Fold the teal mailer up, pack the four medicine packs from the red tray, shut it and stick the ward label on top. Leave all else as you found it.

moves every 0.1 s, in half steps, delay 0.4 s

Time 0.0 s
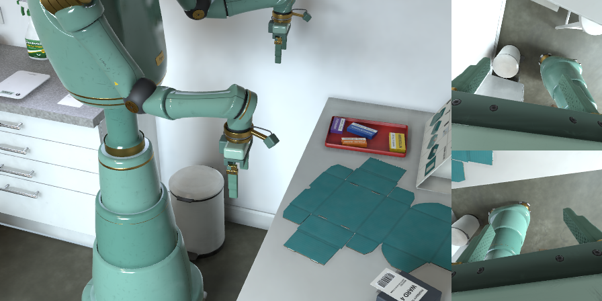C534 R507717542501600500477500403110e446675579 L547719729500600499476499403110e475669722

hold
R499500498
R497502495496500500500
R494504490491500501500
R491506482485500502500e488506496 L498498501
R488506472479498503500e483508491
R486508464473496505500e479510492
R485508460467496503500e475512494
R489506458463494501500e471514494
R492504456459492497500e464514494
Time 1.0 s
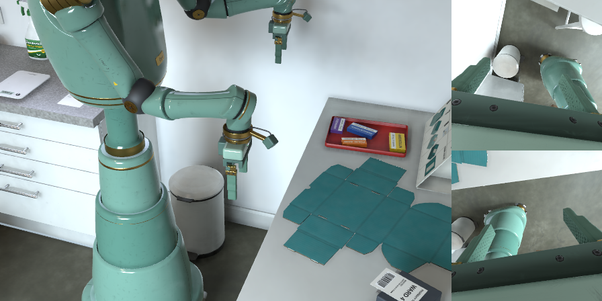C534 R506718539500600492477492403110e443677578 L547719730500600499476499403110e475669722

R497500455453488495500e458514492
R502494461451484492500e454514490
R510490471451478488500e447516490
R521488485450472483500e444514489
R529484499451464480500e439512488
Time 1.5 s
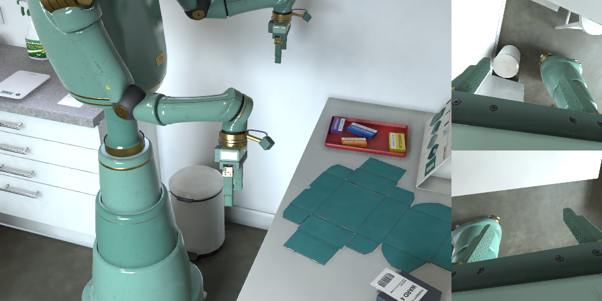C534 R504719528501592460482461410110e435680576 L547719730500600499476499403110e475669722

R538468505448452482500e438510481
R544442504439438492500e438508474
R550416510428426501500e440504466
R554396524415420509500e442498458
R554370535391418521500e446492448
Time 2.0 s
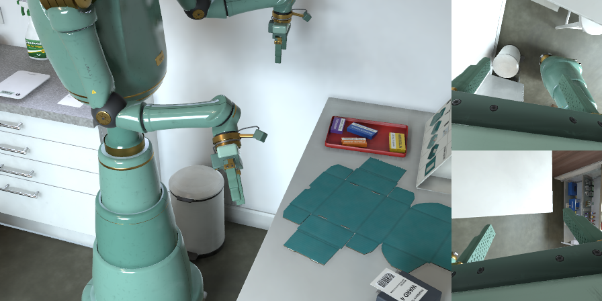C534 R509716524526564428493426433110e421683572 L547719730500600499476499403110e475669722

R547340535362426534500e456488438
R536322541338440541500e466484432
R541320573328450533500e487480428
R573330629361442506500e534478433
R597340685410426486500e586474437
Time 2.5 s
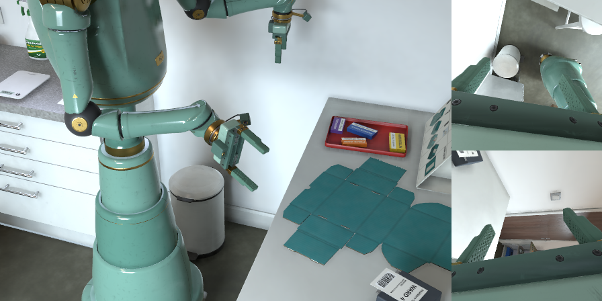C534 R522690529575510434524404513110e407682561 L547719730500600499476499403110e475669722

R586354710441416484500e611466440
R552368716447412485500e614454441
R510386708442414486500e611442443
R476412689436418487500e605432449
R452442666432424487500e595424452
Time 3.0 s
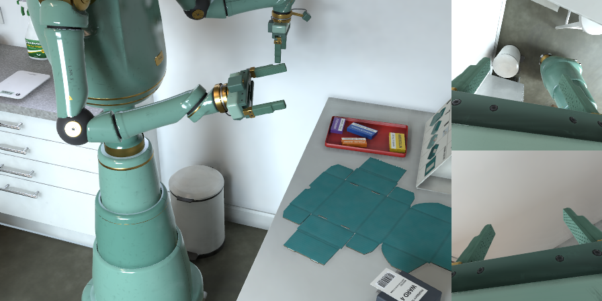C534 R538646562594466500492480598110e420677545 L546719729500600499476499403110e475669722

R438468637427430488500
R432492604426436489500 L500500500
R427512569424442490500
R428524536424450490500
R436532506424456490500
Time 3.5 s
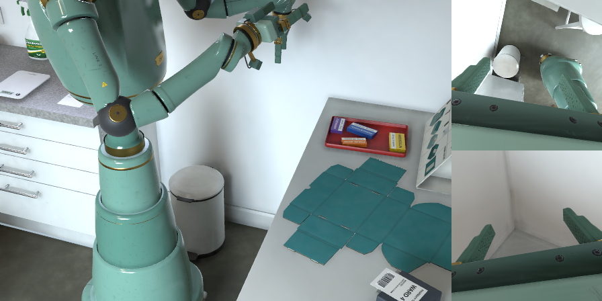C534 R536625611561480577431533564110e446659532 L547719729500600499476499403110e475669722

R444534480425460491500
R454532458428466492500
R462526441432470492500
R463528431434472491500e512412481
R463542427433468489500
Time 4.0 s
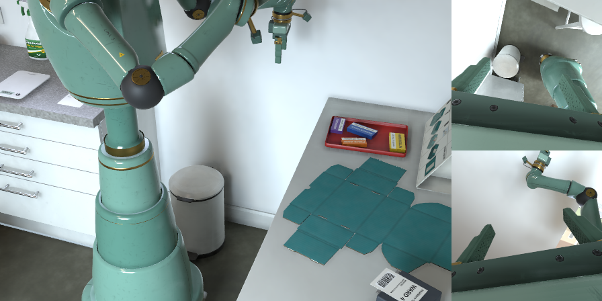C534 R518632623521537590421561494110e459635524 L547719729500600499476499403110e475669722

R460556426436462490500
R461560428439460492500
R464554428444460492500
R471542431450462495500
R475532435456466496500
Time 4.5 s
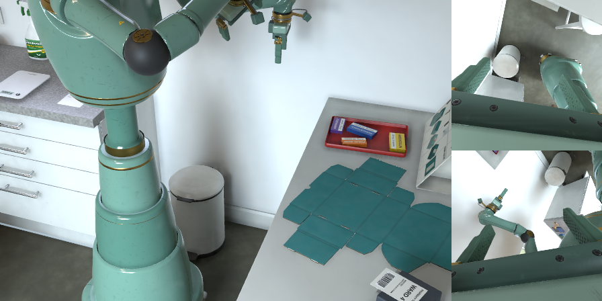C534 R508643606507582557436547439110e461617519 L547719729500600499476499403110e475669722

R481522444464470498500
R487514454471476499500
R492510463477480500500
R494506474483486499500
R495502484490492499500
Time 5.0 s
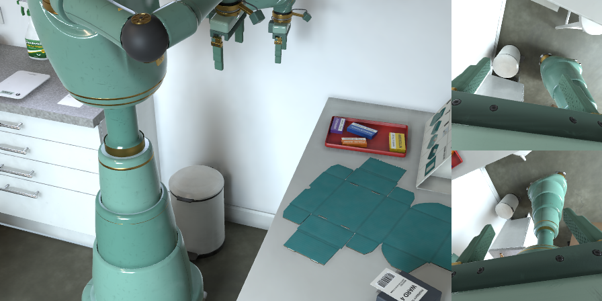C534 R500655588500599516464515408110e461611518 L547719729500600499476499403110e475669722

hold
R499498498
R500498500498500501500
hold
hold
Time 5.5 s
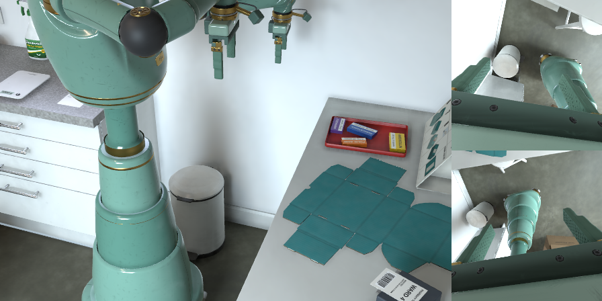C534 R499657580500600501476501403110e460608518 L547719729500600499476499403110e475669722

L502496496
L516484484500500496500
L537462464496500489500e516488500
L556440441494502483500e527480502
L569414417492502479500e538472501
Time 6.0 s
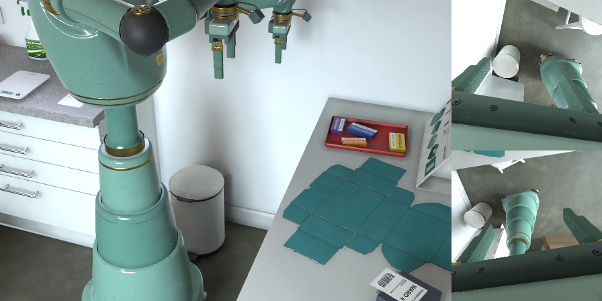C534 R499657580500600500477500403110e461608518 L547719729500600499476499403110e475669722

L574394393488504477500e547466497
L570374372485506474500e555458498
L555362355483508475500e558450500
L533358345482510478500e558442500
L503362342483512482500e558434503
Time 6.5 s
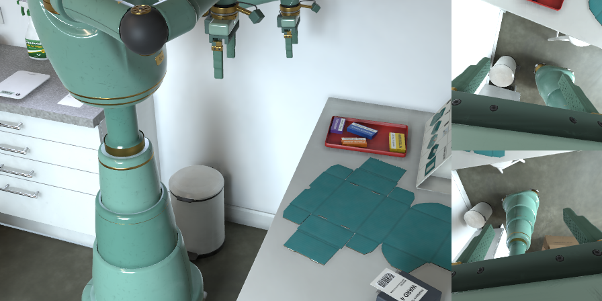C534 R499657580500600500477500403110e461608518 L560705715513599495475498403110e483664722

L472374349483512491500e553428503
L445392361487512498500e548422506
L421416380491512505500e543418509
L402442407497508511500e535420512
L392466436503504517500e529422513
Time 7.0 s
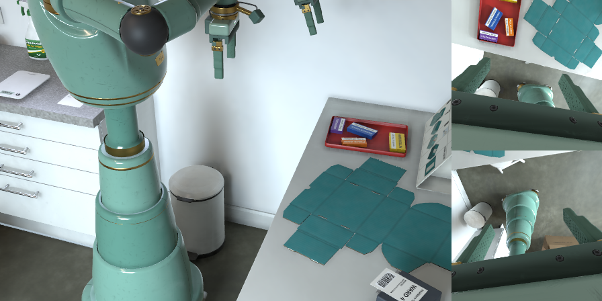C534 R499657580500600500477500403110e461608518 L569670676531593480466491406110e498648722

L390486464511498522500e521426515
L392500488514494524500e515428514
L400508508517490525500e509436515
L411514523519488524500e505444516
L424514529517488520500e501452513
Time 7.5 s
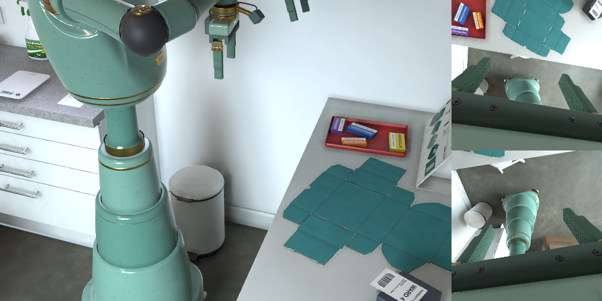C534 R499657580500600500477500403110e461608518 L546653651522595477461487409110e507628725

L439510530515488517500e499460514
L453508526513490513500e500468507
L469506518511492510500
L485502509506496506500
hold
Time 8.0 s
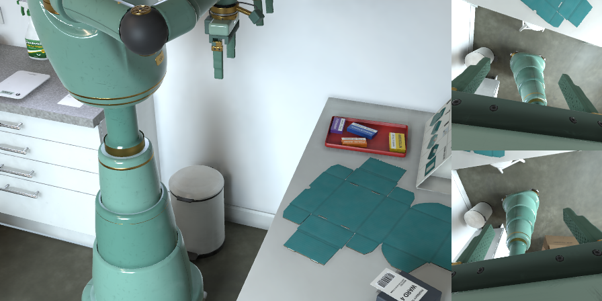C534 R499657580500600500477500403110e461608518 L523656654506600494472496404110e508614729

L498498501
L498498501
hold
hold
hold
